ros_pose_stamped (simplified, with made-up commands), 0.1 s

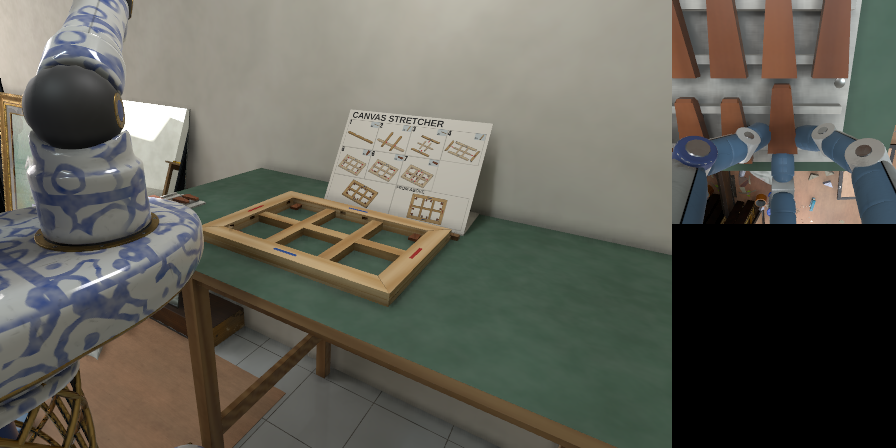R 330 441 25, 0 -3 -100, -87 49 -2, 15, tips 0 -20 148, 14 9 147, -9 4 147. Base. Camera -218 -581 404, 79 49 -38, 54 -84 3
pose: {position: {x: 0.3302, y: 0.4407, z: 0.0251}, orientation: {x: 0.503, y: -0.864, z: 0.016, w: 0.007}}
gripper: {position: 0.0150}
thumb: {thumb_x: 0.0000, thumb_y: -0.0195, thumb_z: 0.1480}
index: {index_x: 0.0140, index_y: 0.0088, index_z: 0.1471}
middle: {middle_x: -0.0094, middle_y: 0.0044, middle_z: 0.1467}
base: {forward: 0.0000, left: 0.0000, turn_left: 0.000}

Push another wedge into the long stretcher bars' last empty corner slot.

pose: {position: {x: 0.3302, y: 0.4405, z: 0.0247}, orientation: {x: 0.503, y: -0.864, z: 0.016, w: 0.008}}
gripper: {position: 0.0005}
thumb: {thumb_x: 0.0000, thumb_y: -0.0089, thumb_z: 0.1433}
index: {index_x: 0.0007, index_y: 0.0001, index_z: 0.1394}
middle: {middle_x: 0.0042, middle_y: 0.0004, middle_z: 0.1400}
base: {forward: 0.0000, left: -0.0001, turn_left: 0.000}
